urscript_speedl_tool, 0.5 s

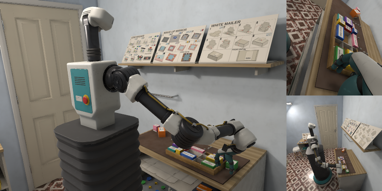R 380 598 931, 1 100 0, -40 1 92, 69, tips 15 5 124, 24 88 125, 7 89 125, -10 40 66, -22 39 59. Base. Camera 699, -1 21 98, 100 6 0

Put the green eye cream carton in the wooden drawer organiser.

speedl(in_tool([-0.081, 0.054, 0.006, 0.01, 0.00, 0.67]), a=5)
rq_move(72)
set_thumb([0.000, 0.000, 0.000])
set_index([0.000, 0.000, 0.000])
set_middle([0.000, 0.000, 0.000])
set_ring([0.000, 0.000, 0.000])
set_little([0.000, 0.000, 0.000])
set_base([0.000, 0.000, 0.000])
